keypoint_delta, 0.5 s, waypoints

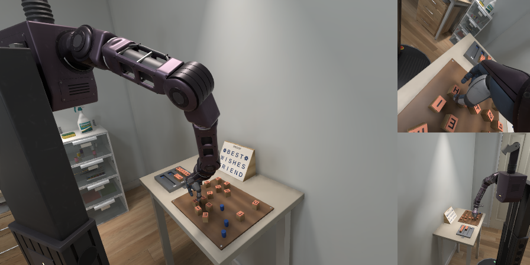R -66 448 633, 0 100 -1, -61 0 79, 18, tips 12 18 104, 13 60 105, 5 37 62, -8 34 55, -18 32 50. Base. Camera 491, -4 30 95, 99 11 0

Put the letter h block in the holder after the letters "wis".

R500519499494500510507500494t500507500i500492500m500500500r500500500l500500500 B500500500
